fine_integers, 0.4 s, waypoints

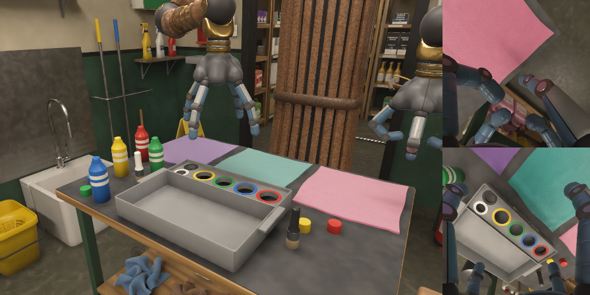R 585 -47 190, 0 0 -100, 0 100 0, 195, tips 0 -110 179, 109 0 179, 0 109 179, -109 0 179. L 431 400 149, 0 0 -100, -100 1 0, 25, tips 0 19 185, 35 0 132, 0 -26 137, -34 0 132. Base. Camera 1231 398 428, -77 -52 -37, -56 83 0
58488,-4687,18962,-5,-31395,14,19540,0,-10961,17892,10937,2,17900,1,10940,17898,-10937,2,17900,43097,40047,14893,-22073,22351,-3,2515,0,1903,18517,3451,-23,13205,17,-2571,13731,-3403,-23,13216,0,0,0

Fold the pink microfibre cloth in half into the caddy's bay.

58485,-4704,18965,-5,-31391,14,19540,0,-10955,17894,10935,2,17900,1,10935,17900,-10935,2,17900,43101,40047,14893,-22073,22350,-3,3435,0,3685,18810,3465,-24,13197,18,-1788,13874,-3402,-15,13280,0,2,-2
